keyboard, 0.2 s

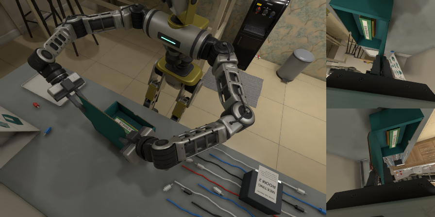R -249 538 351, 62 64 -46, 59 0 80, 14. L -92 551 236, -61 64 46, -60 0 -80, 6. Base. Camera 1579, 7 83 56, 100 -8 0

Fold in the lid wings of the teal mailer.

R> a23 r22 w14 L> x6
